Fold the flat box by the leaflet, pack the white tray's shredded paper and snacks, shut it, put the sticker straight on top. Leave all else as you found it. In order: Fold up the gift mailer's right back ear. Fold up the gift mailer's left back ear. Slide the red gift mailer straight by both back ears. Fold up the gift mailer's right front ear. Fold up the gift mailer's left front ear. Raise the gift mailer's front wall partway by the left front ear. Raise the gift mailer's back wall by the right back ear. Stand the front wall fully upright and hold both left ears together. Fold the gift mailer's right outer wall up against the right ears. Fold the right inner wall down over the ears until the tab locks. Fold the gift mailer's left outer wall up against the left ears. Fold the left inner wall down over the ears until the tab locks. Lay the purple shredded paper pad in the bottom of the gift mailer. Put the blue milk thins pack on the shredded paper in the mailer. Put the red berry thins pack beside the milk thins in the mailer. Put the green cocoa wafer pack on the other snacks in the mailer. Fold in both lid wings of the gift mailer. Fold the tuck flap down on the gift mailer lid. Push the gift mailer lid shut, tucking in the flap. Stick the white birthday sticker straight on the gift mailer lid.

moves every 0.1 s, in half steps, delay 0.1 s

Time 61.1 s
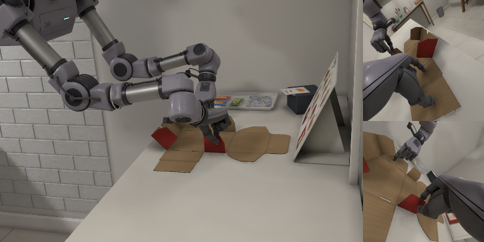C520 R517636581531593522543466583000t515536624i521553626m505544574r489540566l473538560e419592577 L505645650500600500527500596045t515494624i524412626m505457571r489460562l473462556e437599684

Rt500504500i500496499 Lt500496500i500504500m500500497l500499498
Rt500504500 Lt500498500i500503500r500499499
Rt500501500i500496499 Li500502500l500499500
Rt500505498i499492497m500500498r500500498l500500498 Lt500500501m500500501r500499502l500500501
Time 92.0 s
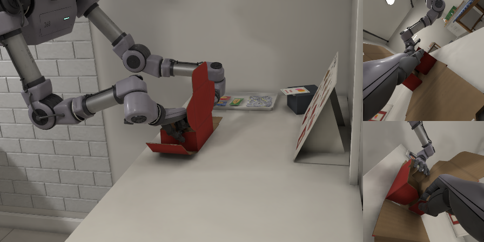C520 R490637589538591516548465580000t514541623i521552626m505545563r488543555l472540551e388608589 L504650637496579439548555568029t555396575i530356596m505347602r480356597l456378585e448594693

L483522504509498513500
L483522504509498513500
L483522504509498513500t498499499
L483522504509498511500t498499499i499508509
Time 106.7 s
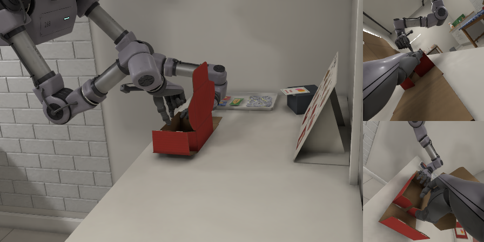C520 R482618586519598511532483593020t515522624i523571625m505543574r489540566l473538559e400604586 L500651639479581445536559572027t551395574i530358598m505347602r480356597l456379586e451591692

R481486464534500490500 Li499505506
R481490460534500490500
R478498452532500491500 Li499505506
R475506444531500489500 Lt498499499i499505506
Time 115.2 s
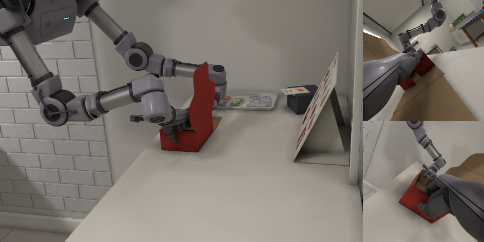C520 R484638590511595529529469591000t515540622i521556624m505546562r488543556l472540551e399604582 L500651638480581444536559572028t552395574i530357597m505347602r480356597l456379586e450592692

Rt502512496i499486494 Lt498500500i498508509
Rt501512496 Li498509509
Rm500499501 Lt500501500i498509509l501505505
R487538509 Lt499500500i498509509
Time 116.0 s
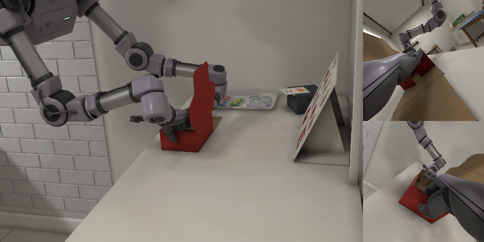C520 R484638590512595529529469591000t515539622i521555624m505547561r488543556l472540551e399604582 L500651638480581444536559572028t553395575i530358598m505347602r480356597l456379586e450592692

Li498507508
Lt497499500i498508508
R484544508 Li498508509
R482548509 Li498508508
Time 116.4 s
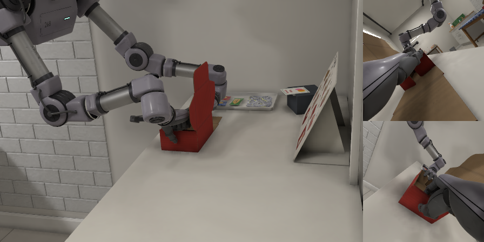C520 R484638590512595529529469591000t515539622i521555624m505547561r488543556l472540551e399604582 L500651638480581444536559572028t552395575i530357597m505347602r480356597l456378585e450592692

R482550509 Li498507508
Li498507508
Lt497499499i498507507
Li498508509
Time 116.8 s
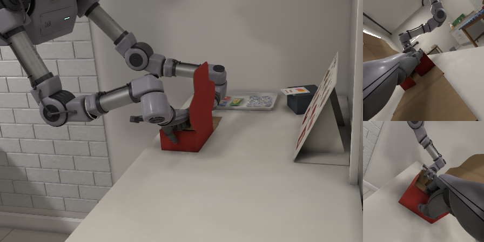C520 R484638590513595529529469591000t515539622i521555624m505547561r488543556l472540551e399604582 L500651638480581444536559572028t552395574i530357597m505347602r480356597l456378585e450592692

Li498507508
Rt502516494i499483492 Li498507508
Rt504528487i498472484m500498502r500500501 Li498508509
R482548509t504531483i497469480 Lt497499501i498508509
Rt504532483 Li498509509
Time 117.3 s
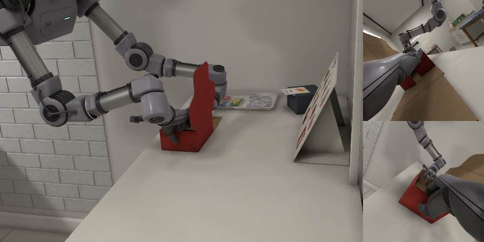C520 R484638590513595529529469591000t515539622i521554624m505546561r488543556l472540551e399604582 L500651638480581444536559572028t552395574i530356596m505347602r480356597l456378585e450592692

Rr500500499 Li498509510
Lt498500500i498508509
Rm500499501 Lt499500500i498507508
Li498508509
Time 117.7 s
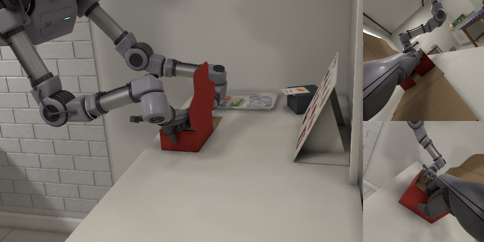C520 R484638590512595529529469591000t515540622i521554624m505547561r488543556l472540551e399604582 L500651638480581444536559572029t553395574i530356596m505347602r480356597l456378585e450592692

Lt497499500i498508509
Li498508509
Li498508509
Rt504528485i498471482 Li498508509
Rt503521490i498478488l500500499 Li498509509
R482550509t502516494i499483492 Li498509509
Rt502512496i499487494 Li498509509
Rt501510497i499489495 Li498508508
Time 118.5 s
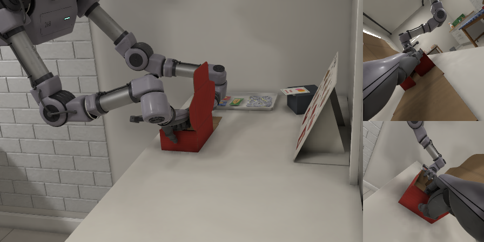C520 R484638591513595529529469591000t515539622i521554624m505547561r488543556l472540550e399604582 L500651638480581444536559572027t552395574i530359598m505347602r480356597l456378585e450592692

R481552508t501508498i499491497 Li498508508l502506505
Rt501507498i500493497 Li498507508
Rt501506498 Li498507508
Ri500495498 Li498507508l501502503
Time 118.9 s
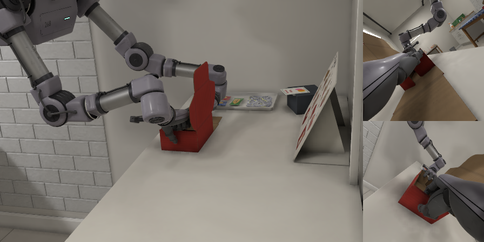C520 R484638591513595529528468591000t516537623i521554624m505546561r488543556l472540550e399604582 L500651638480581444536559572027t552395574i530358598m505347602r480356597l456381587e450592692

Rt500506499 Li498508509
Rt500506499 Li498508509l501502503
Rt500505499 Li498508509
Ri500496499 Li498509510
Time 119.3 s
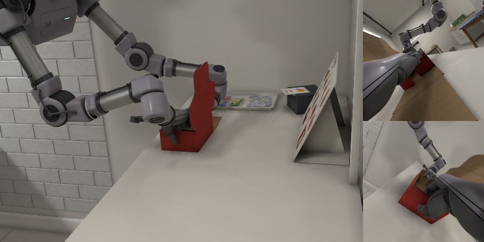C520 R484638591513595529528468591000t515536623i521554624m505546560r488543556l472540550e399604582 L500651638479581445536559572028t552395574i530356596m505347602r480356597l456379586e450592692

R481546508t501515495i499487495m500498504r500499502l500499502 Li498509510
R484536506t503527487i498476486 Li498509510l501503504
R486526504t505534482i498470480r500500501l500500501 Li498509510l501503504
R491518504t505534482i498470480m500499503 Li498510510
R492508503t505534482i497469480m500499502r500501499 Li498510510
R495502503l500500499 Li498509510
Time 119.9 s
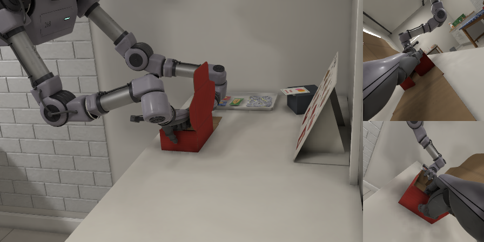C520 R484638591511595529529469591000t515538623i521553624m505546561r488543557l472540552e399604582 L500651638479581445536559573028t552395574i530356597m505347602r480356597l456378585e450592692

R497498502r500500499 Li498509509
R498494501i498469479 Li498508509
R498494501 Li498509509
R498496501 Li498508508
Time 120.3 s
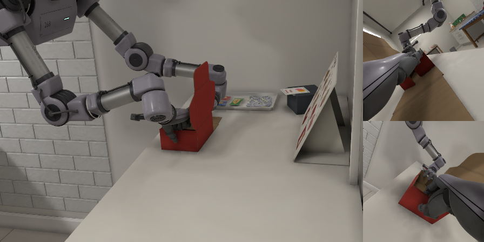C520 R484637591510595529530469590000t514538623i521553624m505545562r488543556l472540551e400604582 L500651639479581445535559573027t552395574i530358598m505347602r480356597l456378585e450592692

Li498508509
R497500499 Li498508508
Li498507508
Li498508509
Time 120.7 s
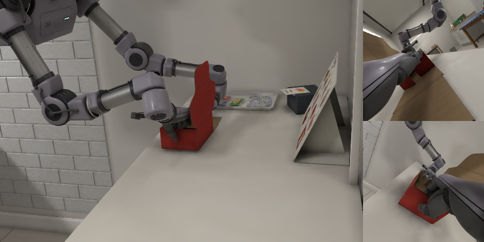C520 R485636591510595529530470590000t514538623i521553624m505545562r488543556l472540551e400603582 L500651639479581445535559573028t552395574i530357597m505347602r480356597l456378585e450592692

Li498507508
Li498508509
Li498509509
Li498509509
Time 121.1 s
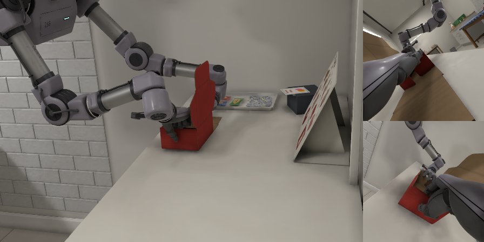C520 R485636591510595529530470590000t514538623i521553624m505545562r488543556l472540551e401603582 L500651639479581445535559573028t552395574i530356596m505347602r480356597l456378585e450592692

Li498509509
Li498508508
Li498508508
R496502501t506532483i498471481 Li498508508
R494506502t505529486i498474484 Li498507508
R494510502t505527487i498476486 Li498507508
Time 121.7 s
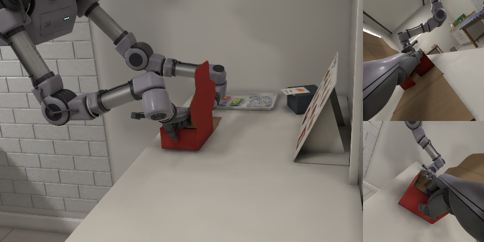C520 R485636591510595529530470590000t514538623i521553624m505545562r488543556l472540551e401603582 L500651639479581445535559573026t552395574i530359599m505347602r480356597l456378585e450592692

R491514501t505525488i498477487 Li498506507
R491516504t504524489i498478488 Li498506507
R489518505t504524490i498479489 Li498507508
R487520506t504523490 Li498507508
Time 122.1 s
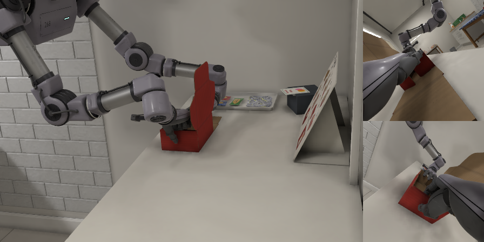C520 R485638591511595529530469590000t514538623i521553624m505545561r488543556l472540551e400603582 L500651638479581445536559573028t552395574i530357597m505347602r480356597l456378585e450592692

R486526507i498480489 Li498508509
R483532507 Li498508509
R483536507t503522491 Li498508509
R481538508 Li498508509l501504505
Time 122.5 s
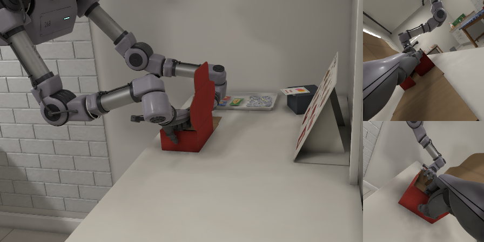C520 R485638590512595529529469590000t515538623i521553624m505546561r488543556l472540551e399604582 L500651638480581445536559573028t552395574i530356596m505347602r480356597l456378585e450592692

R481540508 Li498508509
Li498509509
Li498509510
Li498508509
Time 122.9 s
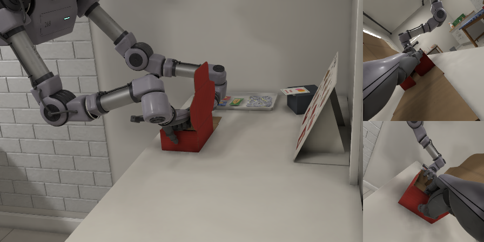C520 R485638591512595529529469590000t515538623i521553624m505546561r488543556l472540551e399604582 L500651638480581444536559572027t552395574i530357597m505347602r480356597l456377584e450592692

Li498508508
Li498509510l502505506
R481536508 Li498509509
R484528508 Li498507508
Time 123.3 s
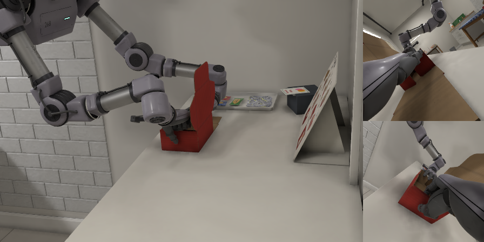C520 R485638591512595529529469590000t515538623i521553624m505546561r488543556l472540551e399604582 L500651638480581444536559572028t552395574i530357597m505347602r480356597l456377585e450592692

R487518506 Li498508509l502506507
R489510505 Li498507508
R492504506 Li498509509
R493502504 Li498509509
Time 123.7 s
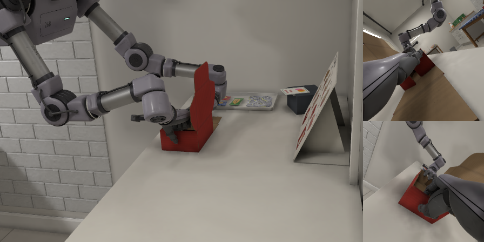C520 R485638591510595529530469590000t514537623i521553624m505545561r488543556l472540551e400604582 L500651638480581445536559572028t551395574i530357597m505347602r480356597l456378585e450592692

R493500504 Lt498499499i498508509
Li498507508
Li498507508
Li498508509
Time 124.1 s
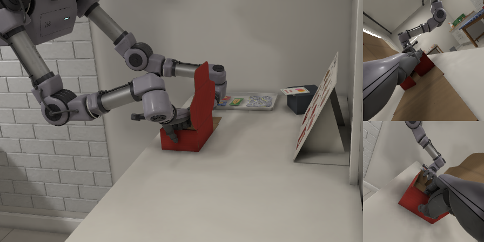C520 R485637591510595529530469590000t514537623i521553624m505545562r488543556l472540551e400603582 L500651638480581445536559573027t551394573i530356597m505347602r480356597l456378585e450592692

Li498508509
Rt502515495i499487494 Li498508509
R495502503t501504499i500497499m500500501 Li498508509l502505506
R495500503t500499500i500501500m500500501 Lt498500501i498508509
R496498505m500501500 Li498508509l502505505
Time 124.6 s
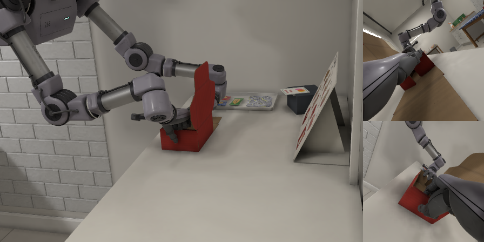C520 R485637591510595529530469590000t514536624i521554624m505545562r488543556l472540551e400603582 L500651638480581445536559573028t551394573i530356596m505347602r480356597l456378585e450592692

R496500508i500501500m500500499 Li498508509l502506506
R497500507t500501499i500501500 Li498508509
R497502507t500499499i500504500 Li498509509
R497502507t501497499i501507500m500499505r500498504l500499503 Li498509509l501505505
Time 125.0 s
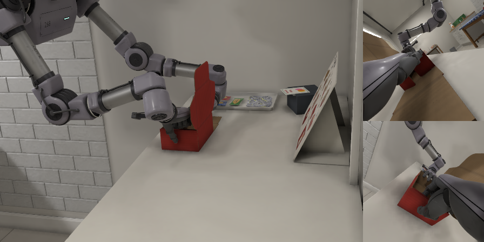C520 R485636592510595529530469590003t514532624i521555624m505545562r488543556l472540551e401603582 L500651638479581445535559573028t551395574i530356596m505347602r480356597l456380587e450592692

R496502505i500507501m500500507r500499505l501498505 Li498509509l501504505
Rt502499500i501506501m500501507r500499505l501498506 L485528503i498508508
Rm500500506r500499506l500499505 Li498507507l501504505
R494502502m500499505 Li498507507l501504505
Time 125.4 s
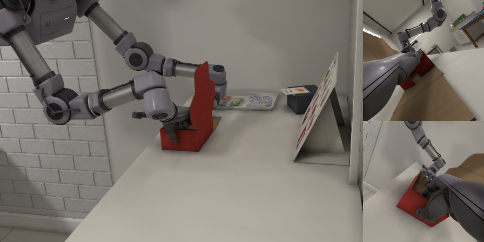C520 R485636593510595529530469590012t514527624i522562625m505545568r488542560l473538556e401603583 L500651638479581445536559573026t551395574i530359599m505347602r480356597l456378586e450592692

Rm500499504r500499504l500500502 Li498506506
Rt500502500m500499504 Li498505506
Rt500503500m500500503l500500501 Li498505505
Rt500501500i500499500m500500502 Li498505506
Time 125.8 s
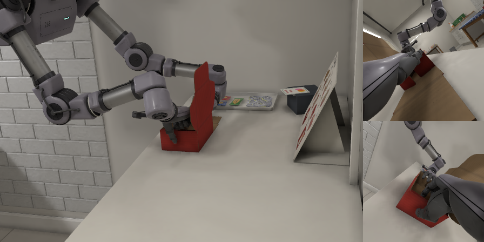C520 R485636593510595529529469590013t515526624i522564625m505544573r489540566l473538559e401603583 L500651638480581445536559573026t551395574i530359599m505347602r480356597l455377584e450592692

R494504499t499500500i500497500 Li498506507
R493506497m500500501 Li498505506l502506507
R494506494i500496500 Li498506507l502506507
R493506493i499496500 Li498506507l502506507
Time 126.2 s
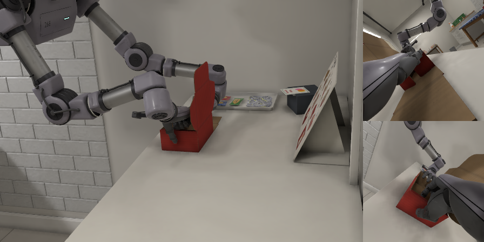C520 R485636592510595529529469590011t515526624i522562625m505543574r489540566l473538559e401603583 L500651638480581445536559573027t551395574i530357597m505347602r480356597l455377584e450592692

R493508493 Li498506507l502506506
R491508494t501500500i500496500 Li498507508
Ri500496500 Li498507508
Ri500496500 Li498508508l502505505
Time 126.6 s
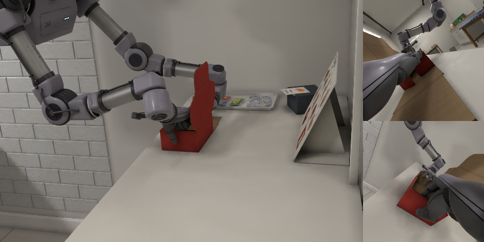C520 R485636591510595529529469590009t515526624i521558625m505544574r489540566l473538559e401603582 L500651638480581445536559573028t550395574i530356596m505347602r480356597l456379586e450592692

R493508500i500496500 Li498508509l502505505
R491512501i500496500 Li498508508
R491516501t500503500 Li498507508
R488522501t500509499i499494498m500499500r500500499l500500499 Li498507508
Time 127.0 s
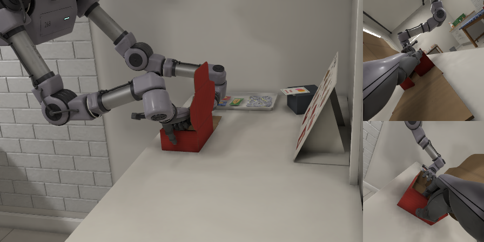C520 R485636591510595529529469590007t515526624i521553626m505544573r489540566l473538559e401603582 L500651638480581445535559573027t550395574i530357597m505347602r480356597l456381587e450592692

R486526500t501515496i499489494m500500498r500500497l500500497 Li498507508l501504505
R484530501t502518494i499484491m500500497 Li498508508l501503504
R483534499m500500498r500500497 Li498508509
R483534499t502516495i499486493m500500498r500500497l500500498 Li498507508l501504505
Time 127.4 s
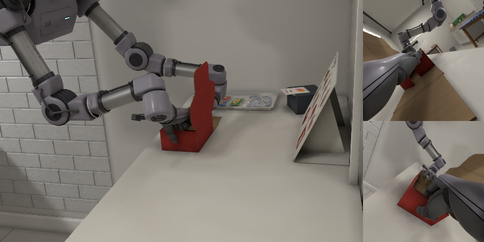C520 R485637592511595529529469591000t515532623i521549624m505546568r489540563l473538557e400604582 L500651638480581445536558573027t550395574i530357597m505347602r480356597l456379586e450592692

Rl500500498 Li498507508l501504505
Rm500499499r500500497l500500498 Li498508509l501503504
Rl500501498 Li498508509
Ri499485493r500501497l500501498 Li498508509
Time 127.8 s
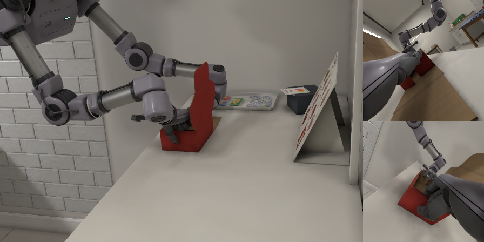C520 R485638591511595529529469591001t515533623i521550624m505549566r489540560l473538555e400604583 L500651638480581445536559573028t550395574i530356596m505347602r480356597l456378585e450592692

Li498509509
Rr500501498l500501498 L487518502i498509510
L493502500i498509509l502505506
L494484506i498507507
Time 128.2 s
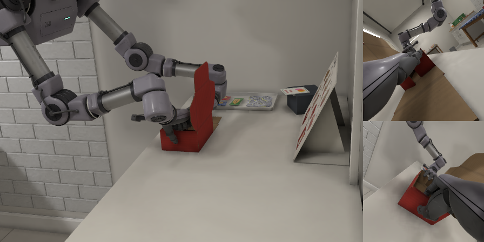C520 R485638591511595529529469591001t515534623i521550624m505549565r488541557l472539552e400604583 L500650638480581446536558573026t550395574i530360600m505347602r480356597l456379587e449592692

Rt502515496m500498500r500501499l500501499 L492466520i498506506l501503504
R484528501 L493452536503492501500i499504504l501503503
Rm500498500r500501499 L494444552499482496500t505501500i500494494l500498498
L494436567496474493500l499496495
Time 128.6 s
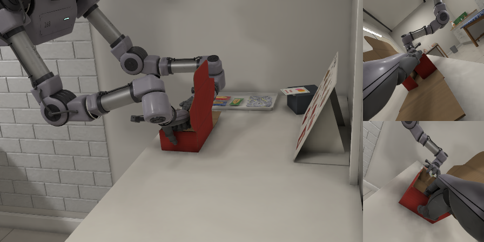C520 R484638591511595529529469591000t515535623i521550625m505548564r488542556l472540551e400604582 L500642643482582446533557576022t549394574i529366607m505347602r480356597l457383592e445596696

L492430575493470490500t505501500i501493493l499495494
Rm500498500 L493446558493476493500i501496496
L492476527496488498500t501501500
hold
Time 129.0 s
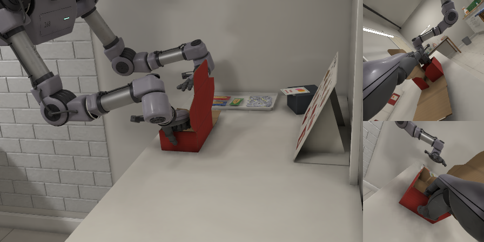C520 R484638591511595529529469591000t515534623i521550624m505547562r488543556l472540551e400604582 L501630655496581442522558579028t555396574i530357598m505347602r480356597l456378585e432601716

hold
hold
hold
Lt500499500
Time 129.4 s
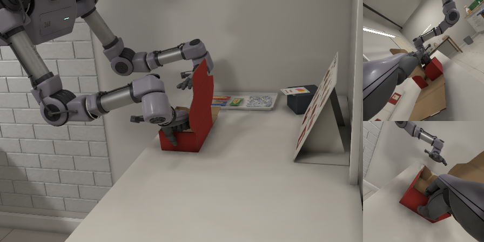C520 R484639590511595529529470591000t515534623i521549624m505547562r488543556l472540551e400604582 L500629655497581441522558579029t556397574i530357597m505347602r480356597l456378585e431601717

L493504507
L491504508
hold
hold
hold
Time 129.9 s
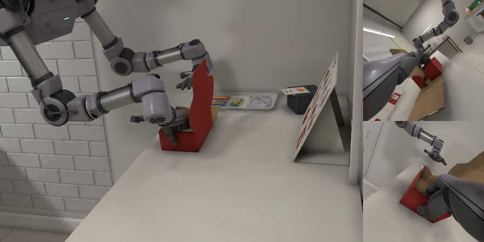C520 R484639590511595529529470591000t515534623i521549624m505547562r488543556l472540551e400604582 L500630655497581441522558579029t556396574i530357597m505347602r480356597l456378585e431601718

Lt502501501i500501501m500500501
Lt516515509i499508509m500516513r501506507l500501501
Lt522543527i498521519m500563524r504544523l504518514
Lt504572543i496530523m500599496r508589507l512555517
Lt464589542i497529518m500586460r508592468l516579488
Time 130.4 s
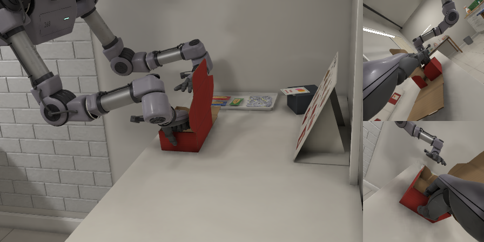C520 R484639590511595529529470591000t515534623i521549624m505547562r488543556l472540551e400604582 L500630655497581441522558579026t575421591i529370611m505388624r483383616l458389595e431601718

Lt443576524i498519509m500546455r504556449l512562463
Lt451547506i499509504r501517462l505528459
Lt478521498m500502493
Lt490513496m500500494r500501495
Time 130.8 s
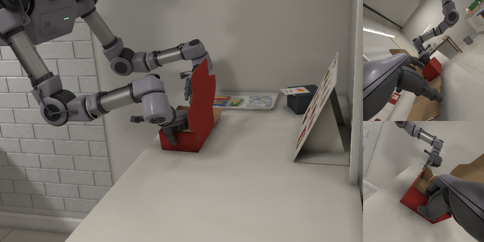C520 R484639591511595529529469591000t515534623i521550624m505546561r488543556l472540551e400604582 L500630656497581441522558579062t527503626i526395624m505456580r489459571l473462567e431601718

Lt490509496l500500498
R489524505 Lt489507497
Lt489503498
R491522504 L496498505t497494502i500502501
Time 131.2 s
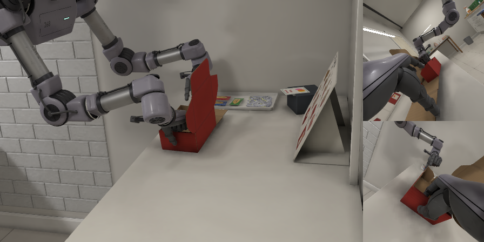C520 R484639591511595529529469590000t515534623i521550625m505546561r488543556l472540551e400604582 L500630656497581441521558579075t514516622i526395625m505456574r489460566l473462560e431601718

R492516503 L488492508t502489503i499506501
R497506502 L485484510t504486503i499509501
R498504504 L488476508t503489501i499510500
R498502501 L496474501502498499500t501491500i499510500
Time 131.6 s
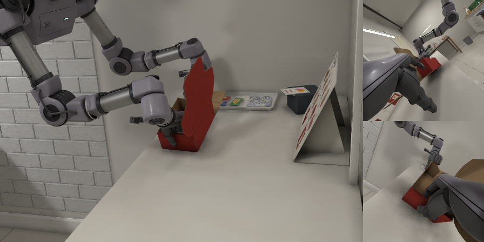C520 R483639591510595529530469590000t515533624i521550624m505546562r488543556l472540551e400604582 L498627657497581441522558579058t514504625i525404626m505456574r489460566l473462560e429601721

L502484492505494497500t501491500i499510500
L506496487509492496500t500490500i499510500
L507500486509490496500t500489500i499510500
L510498486508488494500t500489500i499511500
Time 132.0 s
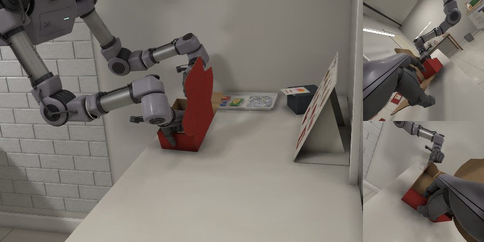C520 R483639591510595529530469590000t515533624i521550624m505546562r488543556l472540551e400604582 L499624655501584445519553582041t515492624i524416626m505456574r489460566l473462560e428602719

L510498486510488493500t500490500i499511500
L510500486511488495500t500503500i499511500
L511500483511488495500t500498500i500505499m500500499r500500499l500500499
L510500486510490493500t501484497i499515495m500500497r500500497l500500498
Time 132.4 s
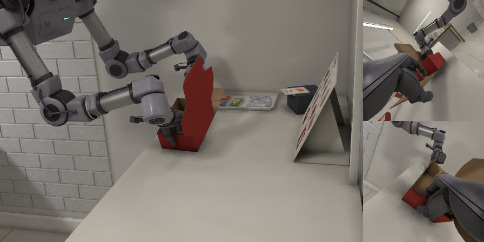C520 R483639591510595529530469590000t515533624i521550624m505546562r488543556l472540551e400604582 L501624653508587451514548587026t515484625i523428626m505456574r489460566l473462560e426604716

L510498486510490493500t502467492i498526489l500500497
L507498488509490496500t503466489i498528487m500500497r500500497
L504500492506494498500t502480493i499515494m500500497r500500497l500500498
Lt500491498i499508499m500500497r500500497l500500498
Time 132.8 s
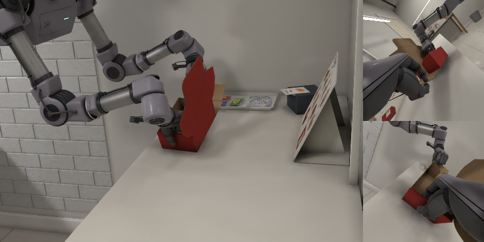C520 R483639591510595529530469590000t516533624i521550624m505546563r488543556l472540551e400604582 L503624650515590459509540591000t516462620i521450618m505456571r489460563l473462557e424605709

Lt500499500i500501502m500500497r500500497l500500498
Lt499504501i500496503m500500497r500500497l500500498
Lt500509502i501490504m500500497r500499497l500499498
Lt500504502i501494503m500500497l500499498
